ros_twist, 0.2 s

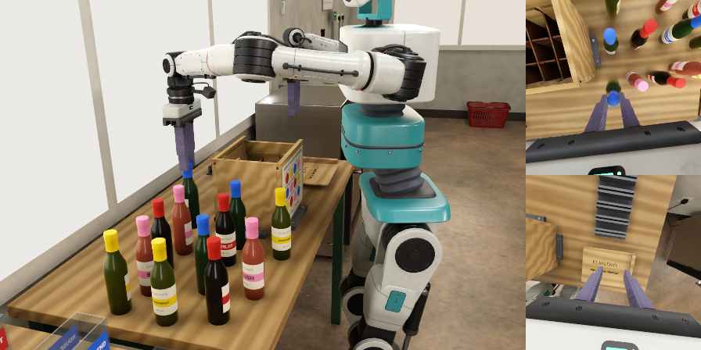R 267 -452 241, 0 0 -100, -26 -97 0, 50. L 555 86 218, 0 0 -100, 26 97 0, 26. Base. Camera 284 1287 614, 6 -94 -34, -100 -5 -3

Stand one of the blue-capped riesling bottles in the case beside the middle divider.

right_twist: {linear: {x: 0.000, y: 0.000, z: 0.000}, angular: {x: 0.00, y: 0.00, z: 0.00}}
right_gripper: {position: 0.050}
left_twist: {linear: {x: -0.001, y: 0.002, z: 0.223}, angular: {x: 0.00, y: 0.00, z: 0.00}}
left_gripper: {position: 0.000}
cmd_vel: {linear: {x: 0.000, y: 0.000}, angular: {z: 0.00}}
